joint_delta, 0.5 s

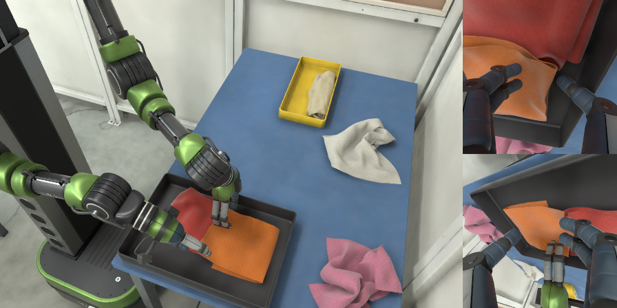R joints -2 -10 110 0 -34 -160, 563 -172 109, 46 24 -86, -88 23 -41, 50, tips 0 -34 145, 12 33 147, -12 33 147. L joints -31 27 63 -32 -99 -59, 584 -20 37, 14 -13 -98, 2 99 -13, 46, tips 0 32 145, 12 -32 147, -12 -31 147. Torso joints 680. Base. Camera 791 -508 892, -25 61 -75, 93 38 0

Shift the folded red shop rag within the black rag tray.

R500500500500500500501t500500500i500500500m500501500 L503499499511506500485t500492500i500510500m500508500 B500500500
